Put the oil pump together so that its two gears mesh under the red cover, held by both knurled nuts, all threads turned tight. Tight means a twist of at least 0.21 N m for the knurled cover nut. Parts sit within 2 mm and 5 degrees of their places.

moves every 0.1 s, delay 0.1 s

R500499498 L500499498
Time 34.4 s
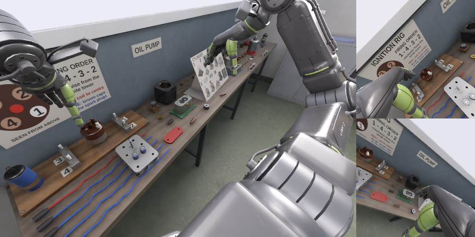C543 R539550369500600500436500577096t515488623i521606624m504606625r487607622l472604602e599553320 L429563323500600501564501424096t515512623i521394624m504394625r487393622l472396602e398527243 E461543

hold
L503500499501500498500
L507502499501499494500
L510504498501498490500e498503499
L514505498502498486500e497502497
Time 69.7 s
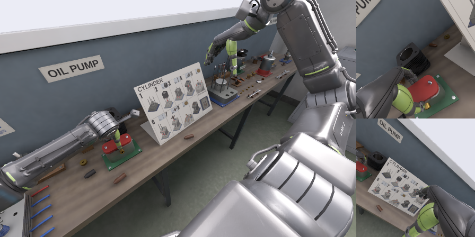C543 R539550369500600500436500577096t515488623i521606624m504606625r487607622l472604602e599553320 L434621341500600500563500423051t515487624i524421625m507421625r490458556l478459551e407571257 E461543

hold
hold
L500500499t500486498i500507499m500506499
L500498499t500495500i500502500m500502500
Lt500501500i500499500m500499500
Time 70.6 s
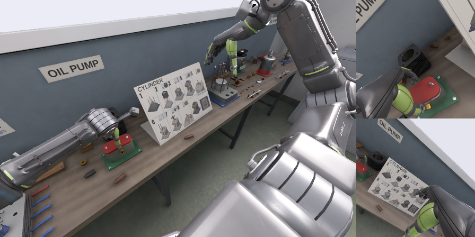C543 R539550369500600500436500577096t515488623i521606624m504606625r487607622l472604602e599553320 L434617341500600500564500423059t514491624i524417625m506417625r490458556l478458551e407570257 E461543

L459485486500492500500t501494500i500505500m500505500r500502508l501502507e480491484
L449494483500491500500t500495500i500505500m500505500r500500503e477497478
L448501482500491500500t500497500i500504500m500504500e479499478
L450509483500490500500t500497500i500504500m500504500e482504478
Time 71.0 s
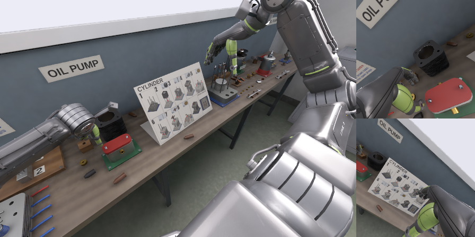C543 R539550369500600500436500577096t515488623i521606624m504606625r487607622l472604602e599553320 L418612336500600500572500430045t515483624i524423625m506423625r490460565l479461559e399566250 E461543

L454518484500490500500t500499500i500501500m500501500e486509480
L464531487500490500500t500493499i500504500m500504499r500500499l500500499e493514487
L474539490500491501500t500498500i500501500m500501500r499500500l501500500
L486539494500493501500t500492499i500504499m500505499r500500498l500500499
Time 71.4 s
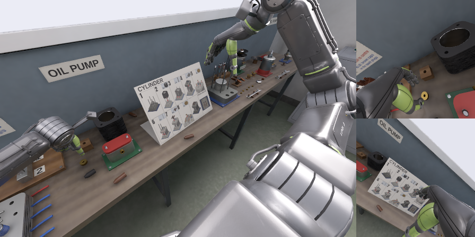C543 R539550369500600500436500577096t515488623i521606624m504606625r487607622l472604602e600553320 L398622329500600500582499443035t515478624i524428625m506428625r490460565l479461559e393569242 E461543

L494531497500495500500t500503501i500499501m500499501r500500501l500500501
L499517499500497500500t500503501i500499501
hold
hold
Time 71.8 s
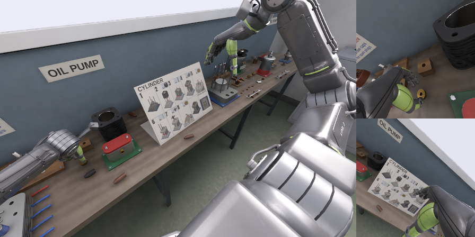C543 R539550369500600500436500577096t515488623i521606624m504606625r487607622l472604602e600553320 L395634328500600499586500449036t515478624i524428626m506428625r490460566l479461560e395576241 E461543

hold
hold
L500502498501500500500
L501506497
L501509498
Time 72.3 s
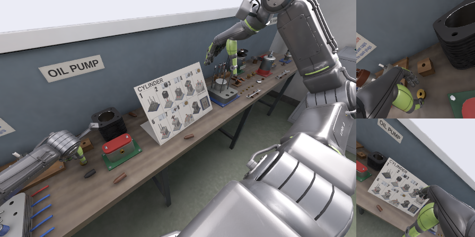C543 R539550369500600500436500577096t515488623i521606624m504606625r487607622l472604602e600553320 L395635328500600500586500449037t515479625i524428626m506427626r490460566l479461560e395577241 E461543

L501510499t500494500i500507500m500505500
L501507499
L500503498t500494500i500507500m500506500
Lt500495500i500507500m500506500
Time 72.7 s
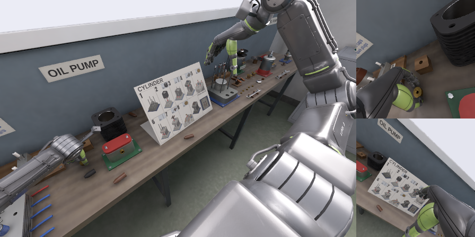C543 R539550369500600500436500577096t515488623i521606624m504606625r487607622l472604602e600553320 L395638328500600500586500449027t515475625i524434626m506432626r490460566l479461560e395579241 E461543

Lt500495500i500507500m500506500
Lt500500499i500502499m500503499
L500500499t500493498i499504498r500500499l500500499
Lt501487497i499505498m500504498r500500497l501500497
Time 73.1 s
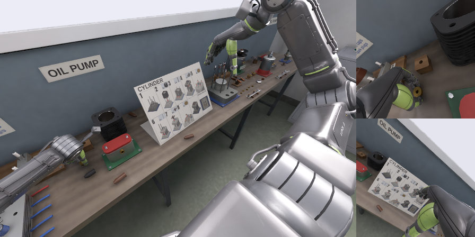C543 R539550369500600500436500577096t515488623i521606624m504606625r487607622l472604602e600553320 L395639328500600500586500449023t515474625i524437626m506436626r490460566l479461560e395579241 E461543

Lt501483496i499507498m500505498
Lm500506498r500500497
Li498509498m500507498r500500497l501500497
hold
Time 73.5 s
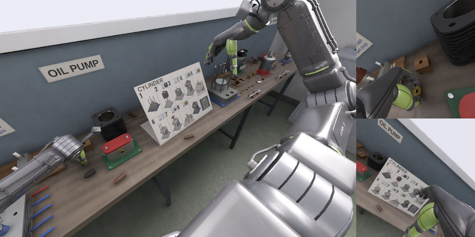C543 R539550369500600500436500577096t515488623i521606624m504606625r487607622l472604602e599553320 L395639328500600500586500449020t515471624i524437626m506435625r490460563l479461557e395579241 E461543

Lm500507497r500500497
L500497499t502485496r500500497l500500498
L502487499500501500500
L507475500500502500500r500499497l500499498e497487502
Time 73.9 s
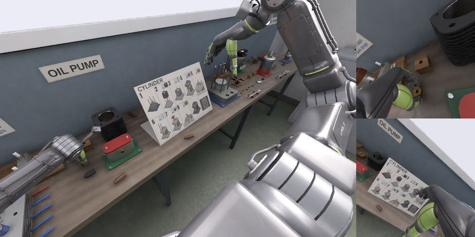C543 R539550369500600500436500577096t515488623i521606624m504606625r487607622l472604602e600553320 L396638328500600500586500449020t515472625i524438626m506436625r490460559l479461554e395579241 E461543

L518467502500504501500e499483506
L529465504500505500500e502484509
L537465505500506500500r499499499l500499499e506484514
L540467506500507500500
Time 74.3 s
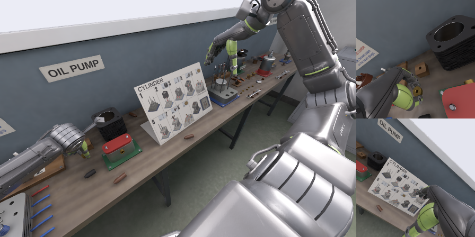C543 R539550369500600500436500577096t515488623i521606624m504606625r487607622l472604602e600553320 L405624330500600501582500443020t515472625i524438626m506436625r490459557l479460552e395573243 E461543

L540470506500506500500
L538475506500505500500i499509497m500506498r500499499l500499499
L528488504500504500500
L518501502500503499500
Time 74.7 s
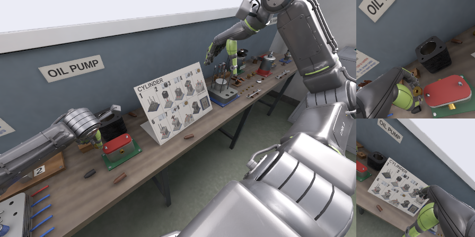C543 R539550369500600500436500577096t515488623i521606624m504606625r487607622l472604602e599553320 L422613333499600501577501436020t515472625i524438626m506436625r490458556l478459551e399568250 E461543

L508504500500502499500
L502501499
L500500498
hold
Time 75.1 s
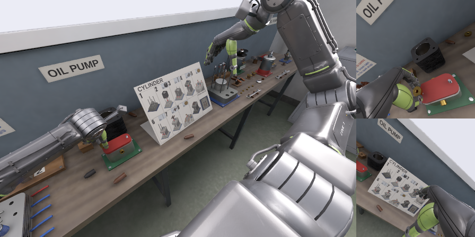C543 R539550369500600500436500577096t515488623i521606624m504606625r487607622l472604602e599553320 L425614333500600500576500434020t515472625i524438626m506436625r490458556l478458551e401568252 E461543

L500499499
L499500499
L499502499
L499503499
L500504498
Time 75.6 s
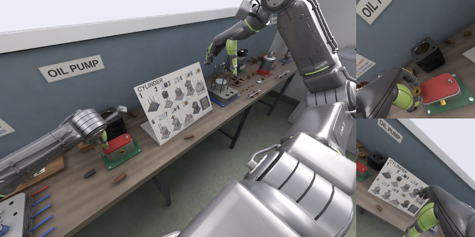C543 R539550369500600500436500577096t515488623i521606624m504606625r487607622l472604602e599553320 L425615334500600500576500434020t515472625i524438626m506436625r490458556l478458551e401569252 E461543

L500506498
L499507499
L498504499
L500499498
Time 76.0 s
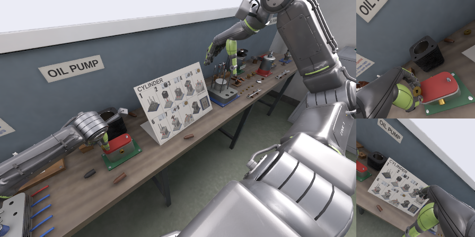C543 R539550369500600500436500577096t515488623i521606624m504606625r487607622l472604602e599553320 L425617334500600500575500434020t515472625i524439626m506437625r490458556l478458551e401570252 E461543

L499498499
L499499499
hold
hold
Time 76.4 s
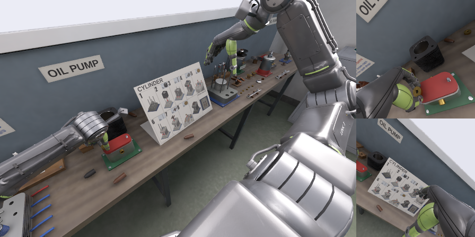C543 R539550369500600500436500577096t515488623i521606624m504606625r487607622l472604602e599553320 L425617334500600500576500434020t515472625i524438626m506437625r490458556l478458551e401570252 E461543

hold
L500501496t501487497i499506498m500504499r500499500
L503502497499500501500t501495499i499502499m500502499
L514502509t500501500i500499500m500499500r500501500
L521502521t500504500i500498500m500498500r500501500
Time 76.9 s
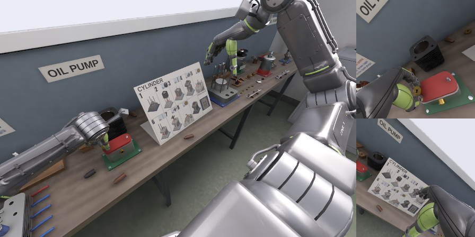C543 R539550369500600500436500577096t515488623i521606624m504606625r487607622l472604602e599553320 L426617334499600500576501435021t515472625i524437626m506435625r490457556l478458551e402570252 E461543

L506501520t500505500i500496500m500499499
L480499507t500503500i500495500r500500502l500501501
L466498483t499500500m500499500r500500504l500501504e476497480
L467498464501500499500t500498500r500501503l500501503
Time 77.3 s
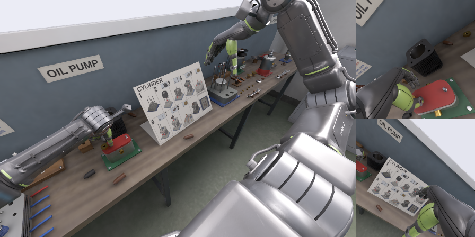C543 R539550369500600500436500577096t515488623i521606624m504606625r487607622l472604602e599553319 L424618339499600499576500434028t517476625i524434626m506433625r490458557l478459551e406570256 E461543

L482499459r500503504l501502503
L499499467t487489499r500502503l501502503
L527500493t496494499r500501503
L538500518t499498500r500500502
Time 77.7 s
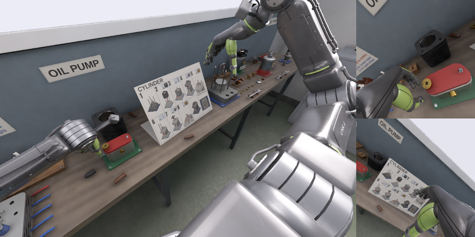C543 R538550369500600500436500577096t515488623i521606624m504606625r487607622l472604602e600553321 L422618326500600500576500435027t515474625i524432626m506433625r490461562l479461556e396571246 E461543

L531499534r500500502l500500502e532495533
L520499538t500501500i500509499r500500502
L495499523
L470498501r500499501l500500501
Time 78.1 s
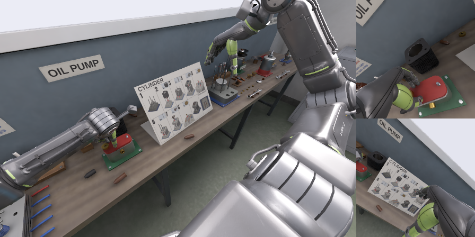C543 R539550369500600500436500577096t515488623i521606624m504606625r487607622l472604602e599553320 L431618339500600499576500435027t515474625i524432626m506432625r490461564l479461558e407570257 E461543

L462498477r500499501l500500501
L470499462i500499500
L487500461t492497500e478502476
L508499474t490489499e493500492
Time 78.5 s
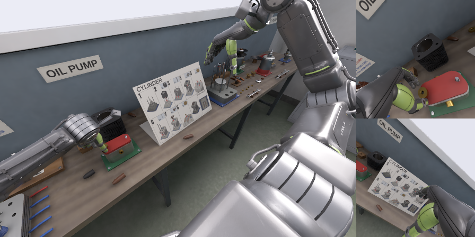C543 R538550369500600500436500577096t515488623i521606624m504606625r487607622l472604602e599553320 L418618330500600500576500435032t520480625i523433626m506433625r490460565l478461559e398571249 E461543

L530499500t497496499e514499516
L538500524
L528499536t499500500
L513499535i501510498
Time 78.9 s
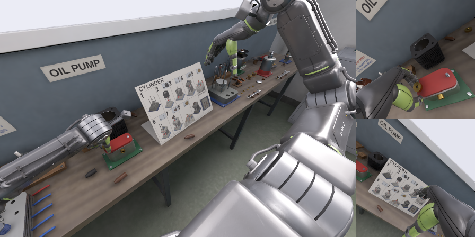C543 R539550370500600500436500577096t515488623i521606624m504606625r487607622l472604602e600553320 L429618333499600500577500436031t515473624i523428626m505426627r490460566l478461559e403571253 E461543

L486498517i500503499m501507498
L465498494i500501500m500501500
L463499472e470499473
L474500459e469498469
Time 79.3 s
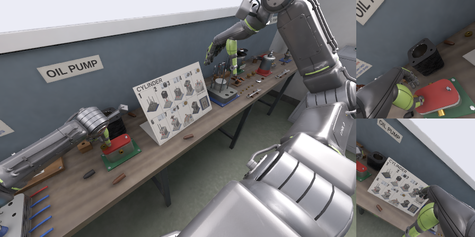C543 R538550369500600500436500577096t515488623i521606624m504606625r487607622l472604602e599553320 L422617337500600500575500434028t524476625i524433625m506433625r490460566l478461559e404570254 E461543

L491500463t485496499e481502479
L515499480t489491498e499504498
L534500507t498498499e520503521
L536499529e532498533
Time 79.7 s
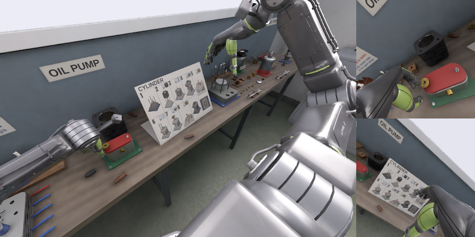C543 R539550369500600500436500577096t515488623i521606624m504606625r487607622l472604602e600553321 L424617327500600500576500435026t514473624i523433625m506433625r490460566l478461559e397571247 E461543

L526499539
L507500533i501508499
L479498510i500501500m501505499
L462497486m500501500
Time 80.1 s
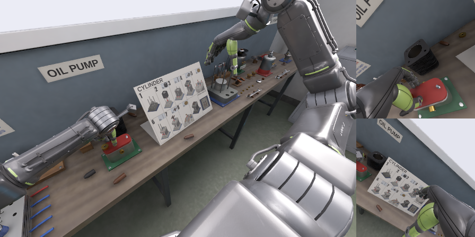C543 R539550369500600500436500577096t515488623i521606624m504606625r487607622l472604602e599553319 L429618340500600499576500435026t514473624i524433626m506432626r490460566l478461559e408570257 E461543

L465498467
L478500458t493499500e472500471
L496500466t487494501
L523499488t493494500
